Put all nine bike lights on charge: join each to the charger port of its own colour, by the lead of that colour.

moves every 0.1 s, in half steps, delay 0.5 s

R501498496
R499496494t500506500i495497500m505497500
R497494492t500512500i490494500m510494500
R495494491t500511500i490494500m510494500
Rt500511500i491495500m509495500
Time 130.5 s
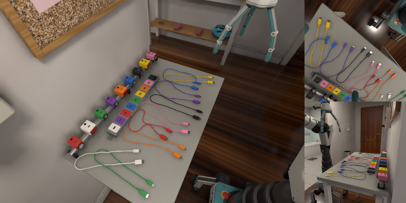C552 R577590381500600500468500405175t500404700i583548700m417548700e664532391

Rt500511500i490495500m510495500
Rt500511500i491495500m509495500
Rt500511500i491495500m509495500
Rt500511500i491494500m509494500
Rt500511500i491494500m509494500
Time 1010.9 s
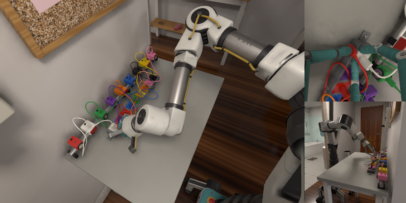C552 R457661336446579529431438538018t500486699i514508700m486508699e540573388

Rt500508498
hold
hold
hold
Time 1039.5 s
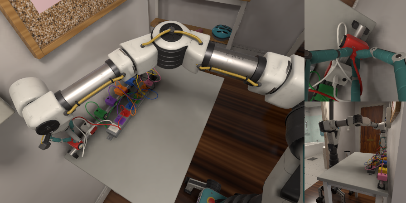C552 R416646321489599509413486548001t500489697i502504695m496503696e510564347

hold
hold
R499512496500496500500
R499512496500492500500e500502500
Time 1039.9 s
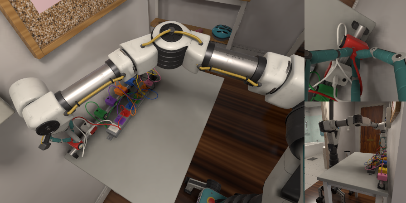C552 R416647321489599509414486548001t500489697i502504695m496503696e510564347

R499512496500490500500
R501512496500488500500
R501512496500488500500
R501512496500490500500
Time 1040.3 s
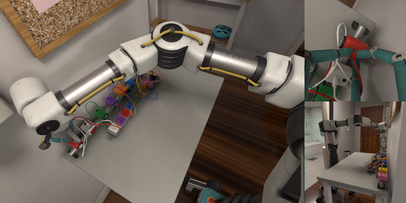C552 R416647321489599509414486548001t500489697i502504695m496504696e510565347

hold
hold
hold
R499512496500502500500
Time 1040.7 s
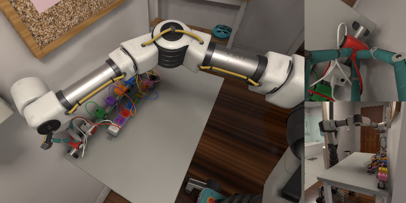C552 R416647321488599508411486543001t500490697i502504695m496504696e510564347

R499514494500506500500
R501514494500512500500
R501516494500514500500
hold
R501518496498502498500
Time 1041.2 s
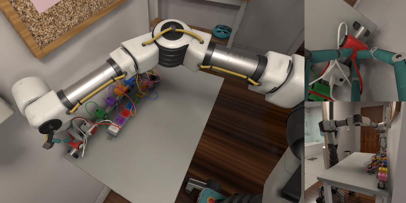C552 R416647321488599508410485540001t500490697i502504695m496504696e510564348

hold
hold
hold
R499514494
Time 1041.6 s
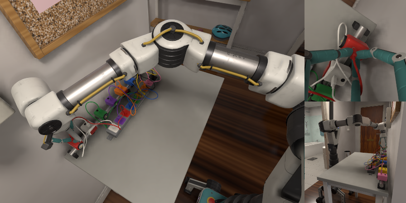C552 R417647321488599509412485545001t500490697i502504695m496504696e510564348

R497510494
R497508494
R495506495
R497506494
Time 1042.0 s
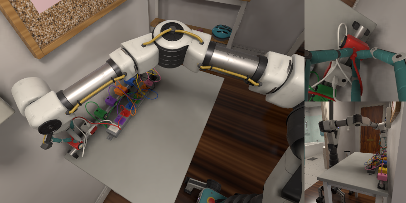C552 R417647321488599508412486546001t500490697i502504695m496504696e510564348

R497504494
R499504496
R499502496
R501500496
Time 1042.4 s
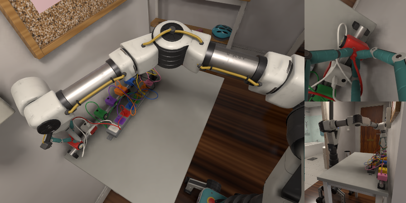C552 R416647321489599508412486546001t500490697i502504695m496504696e510564347

hold
hold
hold
R500500498500500500500
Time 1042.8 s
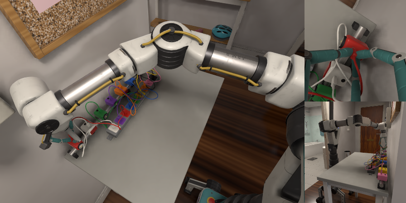C552 R416647320489599508412486546001t500490697i502504695m496504696e510564347

R500500498500500498500
R500500498497500496500
hold
R499502496
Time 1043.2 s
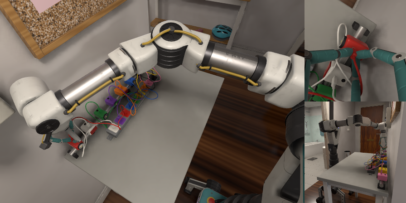C552 R416647320489599508412486546001t500490697i502504695m496504696e510564347

R499504496
R499506496
R501508496
R501510496
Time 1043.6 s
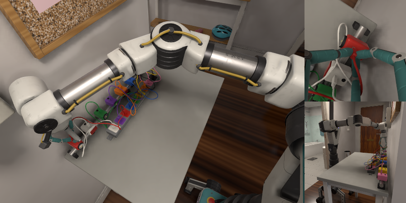C552 R416647321490599508412488546001t500490697i502504695m496504696e510564347

hold
R499512494
hold
hold
